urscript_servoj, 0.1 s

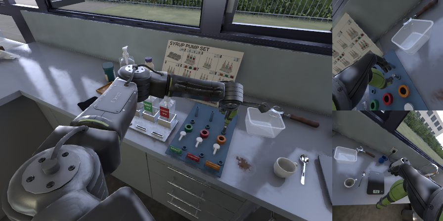R joints 98 23 -61 80 -120 100 -132, 585 -108 372, 0 0 -100, 100 0 0, 96, tips 15 -12 123, 21 106 124, 4 106 125, -13 107 122, -28 104 102. L joints 84 44 -94 88 49 -69 75, 606 260 92, 0 0 -100, -94 -35 0, 20, tips 15 -29 124, 24 -65 125, 6 -65 125, -10 -40 66, -22 -39 59. Torso joints 452. Base. Head 48 41. Camera 81 64 580, 50 56 -66, 74 -67 0
servoj([1.7035, 0.3989, -1.0617, 1.3996, -2.0920, 1.7490, -2.3115]) # right
rq_move(0) # right
set_thumb([0.015, -0.012, 0.123]) # right
set_index([0.021, 0.106, 0.124]) # right
set_middle([0.004, 0.106, 0.125]) # right
set_ring([-0.013, 0.107, 0.122]) # right
set_little([-0.028, 0.104, 0.102]) # right
servoj([1.4599, 0.7699, -1.6361, 1.5431, 0.8627, -1.1975, 1.3032]) # left
rq_move(201) # left
set_thumb([0.015, -0.029, 0.124]) # left
set_index([0.024, -0.065, 0.125]) # left
set_middle([0.006, -0.065, 0.125]) # left
set_ring([-0.010, -0.040, 0.066]) # left
set_little([-0.022, -0.039, 0.059]) # left
set_torso([0.452])
set_base([0.000, 0.000, 0.0000])
set_head([0.8398, 0.7123])

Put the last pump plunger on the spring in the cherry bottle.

servoj([1.4536, 0.7680, -1.6371, 1.5409, 0.8572, -1.1933, 1.3068]) # left
set_middle([0.006, -0.064, 0.125]) # left
set_little([-0.021, -0.039, 0.059]) # left
